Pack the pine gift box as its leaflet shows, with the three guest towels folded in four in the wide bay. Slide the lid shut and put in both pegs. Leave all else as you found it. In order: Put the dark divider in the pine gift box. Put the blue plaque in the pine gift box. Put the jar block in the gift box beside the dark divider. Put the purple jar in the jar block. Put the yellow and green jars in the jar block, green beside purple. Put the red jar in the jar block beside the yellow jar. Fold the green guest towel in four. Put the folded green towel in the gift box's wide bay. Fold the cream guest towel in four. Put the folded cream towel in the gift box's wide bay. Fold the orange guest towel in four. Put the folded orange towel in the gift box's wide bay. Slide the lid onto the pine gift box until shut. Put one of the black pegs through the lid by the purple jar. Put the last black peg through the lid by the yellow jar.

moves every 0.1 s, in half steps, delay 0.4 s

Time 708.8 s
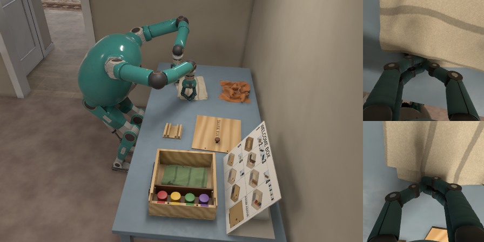C540 R519772634501600501598499519000t500498640i512504642m488505643e475703574 L500770683499600502519502402000t500505642i512492644m488497643e507695755

Rm500491496
Rt500510495i500491497m500490496
Rt500511494i500491496
hold
R500502500t500511494
R500498500t500506497i500496498m500495497 L500504502t500492496i500508497m500502499
R500492498t500495502i500504502m500503501 L498504506t500502501i500500501m500494503
R500488500t500485504i500513503m500512502 L499504508t500510503i500494502m500488504
R500488502t500488504i500510503m500509503 L499504508t500512503i500492502m500488503
R500488500t500484503i500514502m500513502 L498504506t500513503i500489503m500490502
R500488500t500494501i500505501m500505501 L498506506t500512503i500488503m500493501
R502488500t500493500i500507500m500507500 L498506506t500512503i500488503m500493501
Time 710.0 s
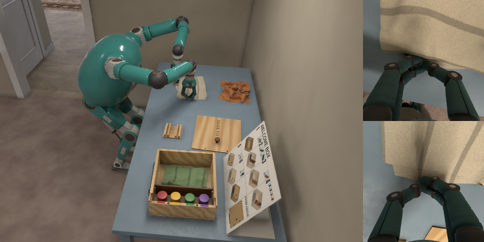C540 R519771634501600501598499519000t500498642i512503644m488504644e475703574 L500770683499600502519502402000t500505642i512493644m488497643e506695755

R502490500 L498506506t500513502i500487502m500493500
L498506506t500512502i500488502m500496500
L498508506t500513502i500488502m500497500
R500500500 L498508506m500499500
L499508508t500510501i500490501m500498500
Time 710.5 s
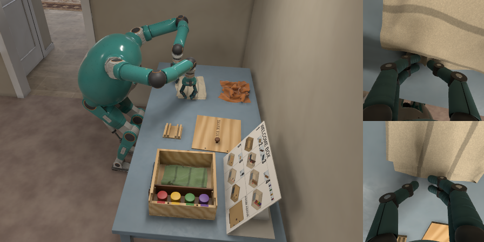C540 R519768634501600501598499519018t500481645i512517647m488517647e475701574 L500769685500600501519501402015t500516645i512485646m488484646e506695757

L499508508m500498500
L500508506t500509501i500491501m500497500
L500506506t500507501
L499506508t500507501i500493501m500501500
L499506508t500502501i500497501m500501500
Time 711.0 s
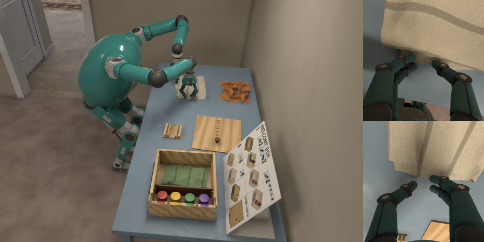C540 R519767634501600501598499519025t500479645i512520647m488520647e475701574 L499769687500600501519501402032t500526645i512476647m488479646e505695759

L499506508t500497500i500501500m500497500
L499506508
L499506508t500498499i500499500m500495500
L499506508i500497500m500495500
L499506508
